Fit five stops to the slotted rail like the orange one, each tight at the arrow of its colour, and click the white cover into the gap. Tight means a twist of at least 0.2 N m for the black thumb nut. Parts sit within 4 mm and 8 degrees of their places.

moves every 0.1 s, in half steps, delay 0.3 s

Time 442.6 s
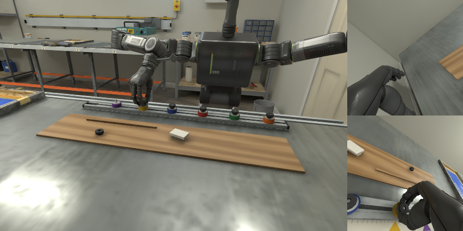C525 R470573438501600500430500429018t515529624i524562625m506564625r490540561l479539555e434517512 L640501396500600500520500598096t515512623i521394624m504394625r487393622l472396602e682509459

R500498502502606500500r500501498l500501498e546474420
R502498504502604498500e551460434
R502498504502606500500
R502498502500608500500r499501499l500501499e535490453
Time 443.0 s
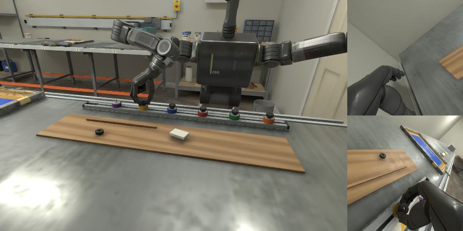C525 R470574438500600499400500495018t515530624i524562625m506564625r490540558l479540552e443510494 L640501396500600500520500598096t515512623i521394624m504394625r487393622l472396602e682510459

R500498502500606500500
R500498502500604500500
R500498502500602498500t501512497r500502499
R502496502500572498500e503508492
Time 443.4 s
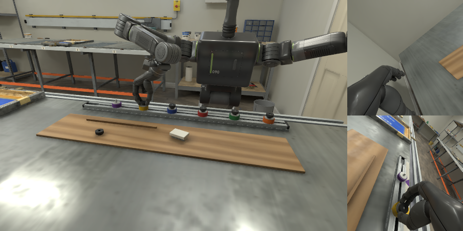C525 R470573438500600499424500565018t515530624i524562625m506564625r490541556l478541551e450506484 L640501396500600500520500598096t515512623i521394624m504394625r487393622l472396602e682509459

R500496504500534500500
hold
hold
R500498502
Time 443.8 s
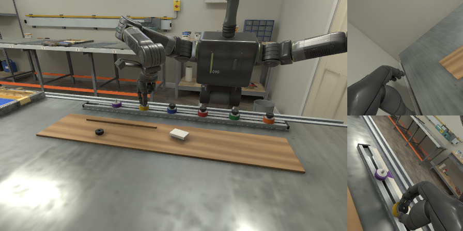C525 R470573438500600500473500596018t515530624i524562625m506564625r490543556l478542550e451508482 L640501396500600500520500598096t515512623i521394624m504394625r487393622l472396602e682509459

R500498502500498500500t501508498i499497499m500495498
R500498502500494500500t500501500i500499500m500499500
R500498502500490500500t500499500i500501500m500501500
R500498502500490500500t500499500i500502500m500502500
R500498502500476500500t500498500i500502500m500502500
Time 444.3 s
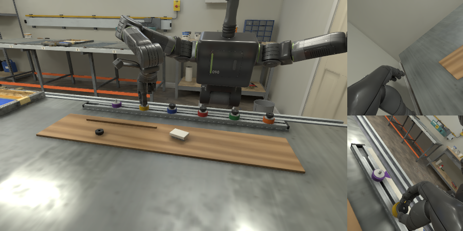C525 R470573438500600500473500596019t515529624i523562625m506564625r490543556l478542550e451508482 L640501396500600500520500598096t515512623i521394624m504394625r487393622l472396602e682509459

R500498502500440500500t500498500i500503500m500503500
R500498502500410500500t500496500i500503500m500503500
R500498502500396500500t500497500e492484521
R500498502500392500500t500499500i500503500m500502500r500499502l500500502
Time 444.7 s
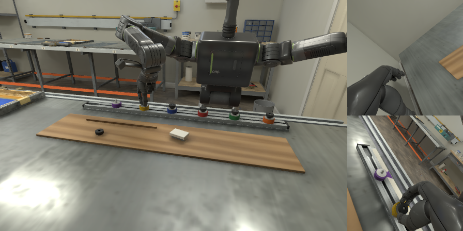C525 R471573438500600500459500591023t515527624i524564625m506566625r490543556l478542550e451508483 L640501396500600500520500598096t515512623i521394624m504394625r487393622l472396602e682509459

R498498502500392500500r500498506l500499503
R498498502500392500500i500502500r500498504l501498506
R500498502498394500500r500497504l500499503e461504567
R500498502498394500500r500498504l501498503
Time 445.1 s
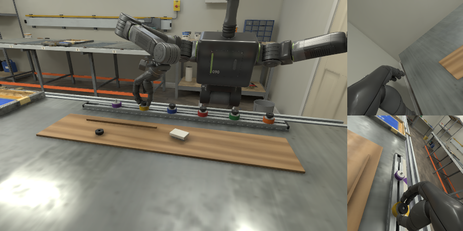C525 R471573438500600500409500541029t515524624i524568625m506569625r490543557l478542551e448506489 L640501396499600500520500598096t515512623i521394624m504394625r487393622l472396602e682509459

R500498504500394500500l501499503
R500498504500394500500l501499503
R498498504500394500500r500500502
R498498502500394500500r500501501l500500501
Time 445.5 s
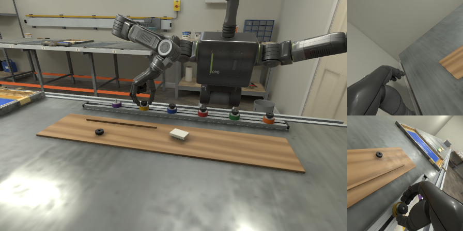C525 R471573438500600500406500466030t515524624i524569625m506569625r490539563l478539556e439509504 L640501396499600500520500598096t515512623i521394624m504394625r487393622l472396602e682509459

R498498502498394500500r500501501l500500501
R498498502498398498500r500501501
R498498502500404498500
R498498500500410498500
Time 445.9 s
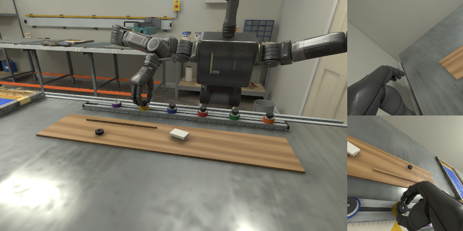C525 R471573438500600501454501411030t515524624i524569625m506569625r490540565l479539559e432521524 L640501396499600500520500598096t515512623i521394624m504394625r487393622l472396602e682509459

R498498500498438498500
R498498500498472498500
hold
hold
